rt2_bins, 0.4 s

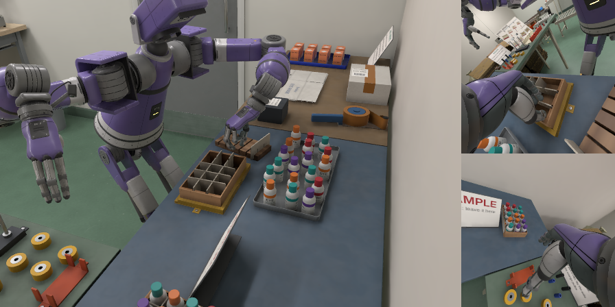R 330 -540 274, 0 0 -100, 86 -50 0, 96, tips 15 -12 123, 21 106 124, 4 106 125, -13 107 122. L 391 35 102, 1 -5 -100, 43 90 -4, 22, tips 15 -28 124, 23 -65 125, 7 -65 125, -10 -41 66. Base. Camera 1017 -839 741, -51 68 -53, 81 59 -2

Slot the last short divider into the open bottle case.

0 128 128 128 128 128 128 0 128 128 128 128 128 128 128 128 128 128 128 128 131 148 129 130 128 72 198 128 128 128 128 128 128 128 128 128 128 128 128 128 128 128
